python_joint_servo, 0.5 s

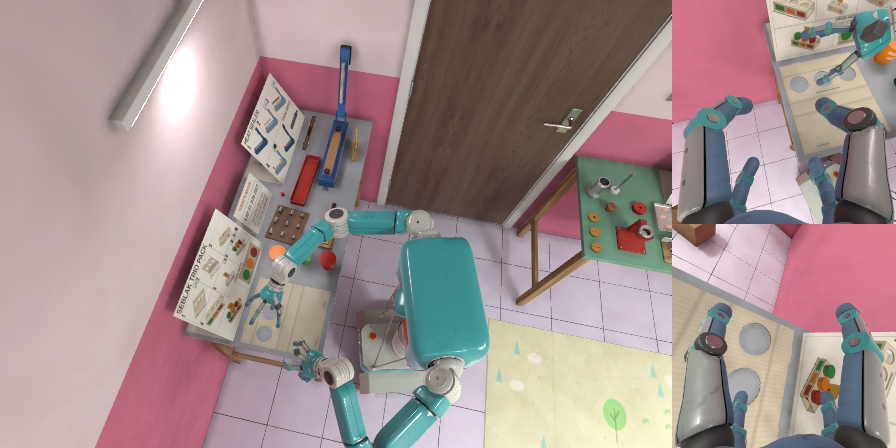R joints 75 28 -49 71 72 -56 85, 648 0 115, 43 60 -68, 82 -57 1, 126, tips 0 -73 123, 72 0 123, 0 72 123, -72 0 123. L joints 69 59 -30 121 -110 89 -4, 503 183 235, 59 -31 -75, 14 -87 47, 86, tips 0 50 124, 50 0 123, 0 -50 123, -50 0 123. Torso joints 345. Base. Camera 398 407 1625, -2 -46 -89, -100 3 1
right.servo_j([1.304, 0.483, -0.850, 1.241, 1.255, -0.977, 1.484])
right.gripper.move(0.126)
right.move_thumb(0.000, -0.073, 0.123)
right.move_index(0.072, 0.000, 0.123)
right.move_middle(0.000, 0.072, 0.123)
right.move_ring(-0.072, 0.000, 0.123)
left.servo_j([1.198, 1.024, -0.532, 2.116, -1.912, 1.545, -0.072])
left.gripper.move(0.086)
left.move_thumb(0.000, 0.050, 0.124)
left.move_index(0.050, 0.000, 0.123)
left.move_middle(0.000, -0.050, 0.123)
left.move_ring(-0.050, 0.000, 0.123)
torso.move(0.345)
base.move(0.000, 0.000, 0.000)

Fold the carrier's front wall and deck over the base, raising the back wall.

right.servo_j([1.312, 0.456, -0.847, 1.184, 1.271, -0.967, 1.447])
left.servo_j([1.197, 1.024, -0.532, 2.118, -1.912, 1.544, -0.074])
left.gripper.move(0.087)
